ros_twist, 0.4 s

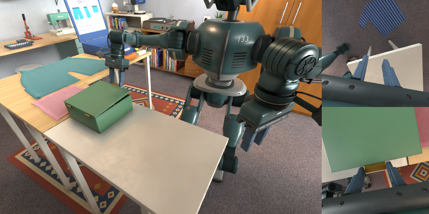R 283 -454 113, 25 -5 -97, -18 -98 0, 50. L 525 125 172, 0 0 -100, 77 -64 0, 33. Base. Camera 872 34 482, -75 -32 -58, -39 92 -1

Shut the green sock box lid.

right_twist: {linear: {x: -0.003, y: -0.001, z: -0.025}, angular: {x: 0.02, y: 0.01, z: 0.00}}
right_gripper: {position: 0.041}
left_twist: {linear: {x: 0.000, y: 0.000, z: 0.000}, angular: {x: 0.00, y: 0.00, z: 0.00}}
left_gripper: {position: 0.033}
cmd_vel: {linear: {x: 0.000, y: 0.000}, angular: {z: 0.000}}
